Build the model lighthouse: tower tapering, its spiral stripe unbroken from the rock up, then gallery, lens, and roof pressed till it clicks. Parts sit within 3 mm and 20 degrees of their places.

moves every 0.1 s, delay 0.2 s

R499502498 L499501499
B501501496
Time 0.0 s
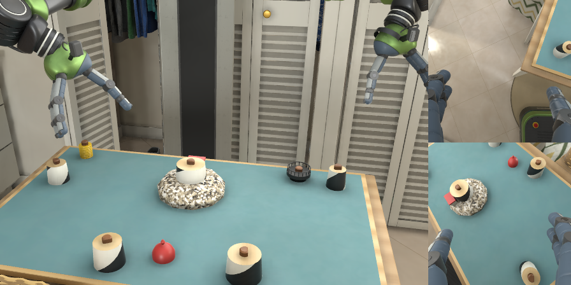C526 R440581450545582464430507429126t500425646i512574647m488574647e425519535 L602581482513590458401511493126t500575645i512426647m488426647e554523569

B505504485
B510507469
R499504497 B515510454
B519513442
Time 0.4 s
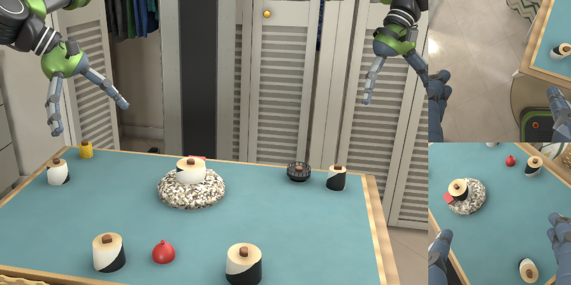C526 R437580451544582462428507431126t500425646i512574647m488574647e425519535 L600581479511590457401511496126t500575645i512426647m488426647e554523567

B523515433
B525516427
B525516426
B525515428
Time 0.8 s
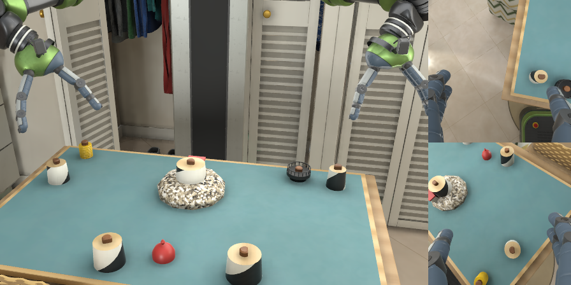C526 R420581453536582456417507444126t500425646i512574647m488574647e422519539 L585581452504590456401510513126t500575645i512426647m488426647e555523550

B523513434
B520511442
B516509454
B510507468
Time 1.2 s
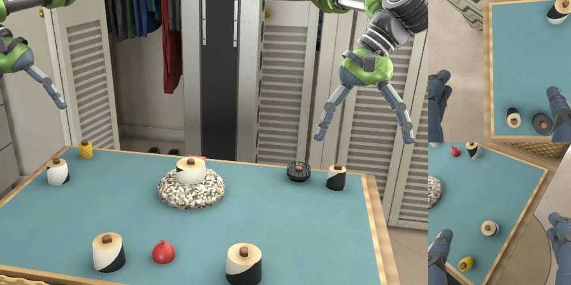C526 R400582460527582449408507462126t500425646i512574647m488574647e422520545 L562581425495590457406511533126t500575645i512426647m488426647e553523528

B504505483
hold
hold
hold
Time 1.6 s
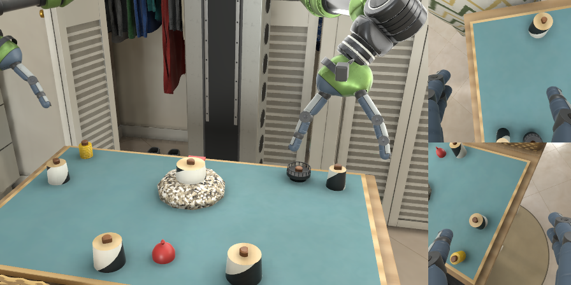C526 R392582463523582447405507470126t500425646i512574647m488574647e422521549 L551581416492590457409511540126t500575645i512426647m488426647e550523517

hold
hold
hold
hold
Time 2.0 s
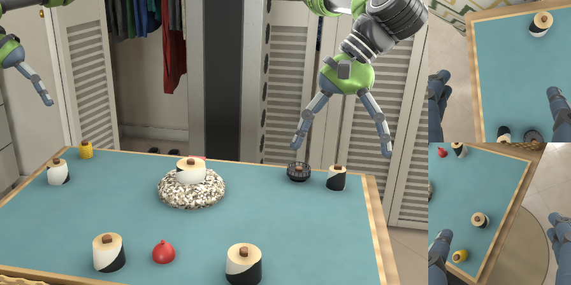C526 R393581464523582447405507470126t500425646i512574647m488574647e423520549 L552581417491590457409511540126t500575645i512426647m488426647e550523517

hold
R501497504499502500500t500501500i500499500m500499500 L498498500499498501500t500498500i500502500m500502500
R502493506498504500500t500510500i500490500m500490500 L494496498499495501500t500490500i500510500m500510500
R504488512496509501500t500512500i500488500m500488500 L486493494497490502500t500488500i500512500m500512500
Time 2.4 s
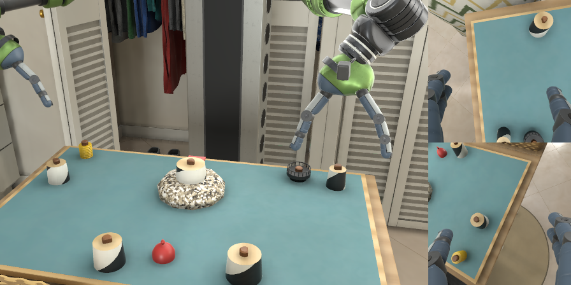C526 R393581464523582447405507470126t500425646i512574647m488574647e423520549 L552581417492590457409511540126t500575645i512426647m488426647e550523517

R507484519494513501500t500511499i500489499m500489499 L479492491496485503500t500489500i500511500m500511500
R510480526493517501500t500510499i500490499m500490499 L472491488495481503500t500489500i500511500m500511500
R512478531491519502500t500511500i500489500m500489500 L468490487494479504500t500489500i500511500m500511500
R513478533491520502500t500512500i500488500m500488500 L466490486493478504500t500489500i500511500m500511500
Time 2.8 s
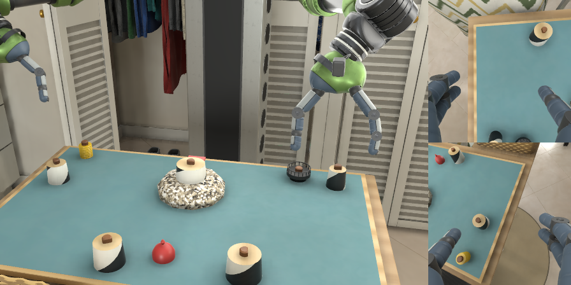C526 R394578467517580442402505479105t500438646i512560647m488560647e427522554 L547579414495589454405510530106t500562646i512439647m488439647e549523519

R513479533491520503500t500512500i500488500m500488500 L465491485492477503500t500490500i500510500m500510500
R512481529492518503500t500512500i500488500m500488500 L464492484492477503500t500492500i500506500m500506500
R510485524494515502500t500504500i500497500m500497500 L464492484492477502500t500499500i500502500m500502500
R507489518495511502500t500515498i500489499m500489499 L464492483492477502500t500493500i500506500m500506500
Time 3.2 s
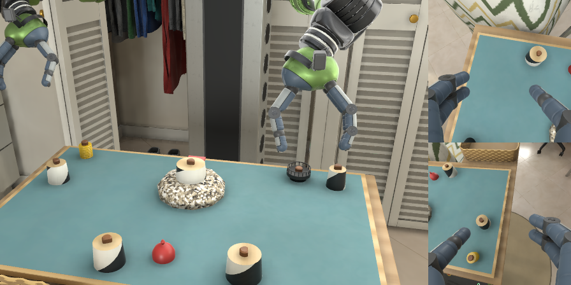C526 R397571477501575433400502500077t500452645i512546646m488546646e442524569 L537576410504585448400508506080t500549646i512452647m488452647e547524523

R505493513497507501500t500503500i500498500m500498500 L463492483492477502500t500482498i500515499m500515499
R503496508498504501500t500515498i500488499m500488499 L463493484492477501500t500496500i500503500m500503500
Rt500497501i500501501m500501501 L463492484492477501500t500506500i500496500m500496500
R500500502 L463492484491478500500
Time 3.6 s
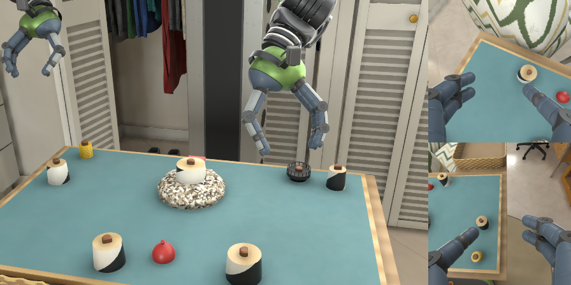C526 R399567482492571430401500512059t500462645i512539646m488539646e453523577 L526573404516581444402506480058t500537645i512462647m488462647e545524525

L463492484491478500500
Ri500502500m500502500 L463493484492478500500t500502500
L464493484492479499500
L468493486493481499500
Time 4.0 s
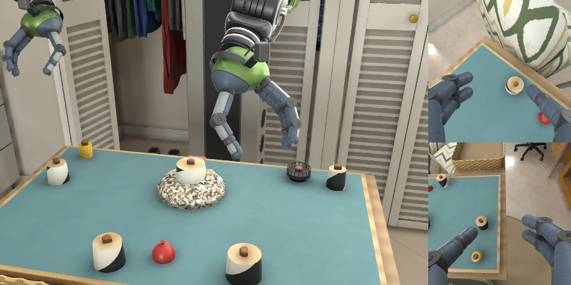C526 R399566483491571430401500513061t500461646i512539647m488539647e454523578 L515571399531576443410504456073t500546646i512455647m488455647e542524521

L473494488494484499500
L480495492495487499500
L486497495497491500500
L492498497498495500500
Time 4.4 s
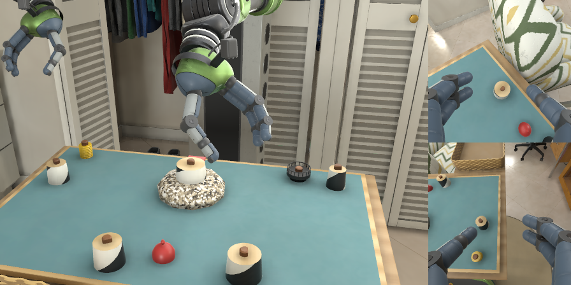C526 R399566483491571430401500513062t500460646i512539647m488539647e454523578 L506569394543572445421501439074t500546646i512455647m488455647e536522513

hold
hold
hold
hold
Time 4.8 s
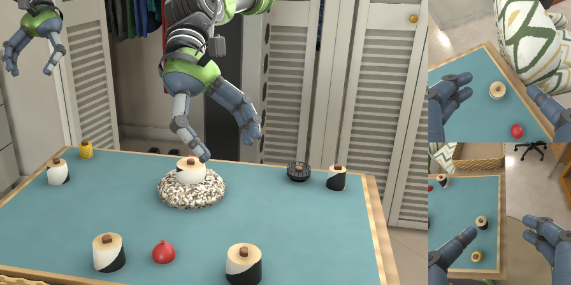C526 R399566483491571430401500513062t500460646i512539647m488539647e454523578 L503568393546571447424500434074t500546646i512455647m488455647e533521509

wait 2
R501501501 L501502502
hold
R501501502
L501501501
hold
R501501501
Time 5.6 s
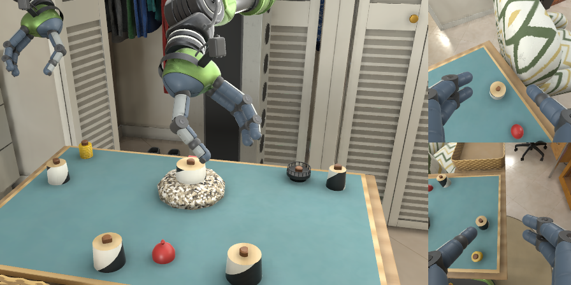C526 R400566483491571430401500513062t500460646i512539647m488539647e454523579 L503568393546571447424500435074t500546646i512455647m488455647e533521509

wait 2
R501503501 L501502501
R500507501e500506500 L501507501e499506499
R500514501e500514500 L501514501e499514499
R500523501e499522500 L500523501e499522499
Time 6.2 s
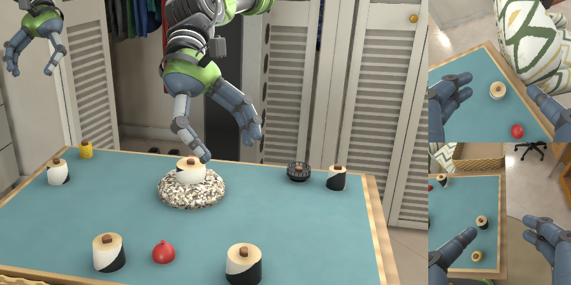C526 R400567483491571430401500513062t500460646i512539647m488539647e454523579 L503568393546571447424500435074t500546646i512455647m488455647e533521509

R500530500e499527500 L500531501e499526499
R500534500e499528500 L500534501e499528499
R501533500e500529500 L500533501e499528499
R501531501e500529500 L500531501e499528499
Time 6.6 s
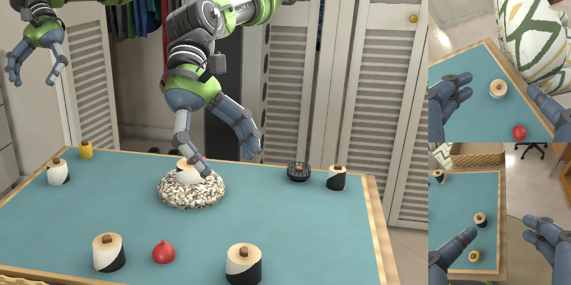C526 R400574483491571430401500513062t500460646i512539647m488539647e454528579 L503576393546571447424500435074t500546646i512455647m488455647e533526509

R501530501e500529500 L501530501e499528499
R500529501e500529500 L501529501e499528499
R500529501e500529500 L501529500e500528499
R500528501e500529500 L500528500e499529499
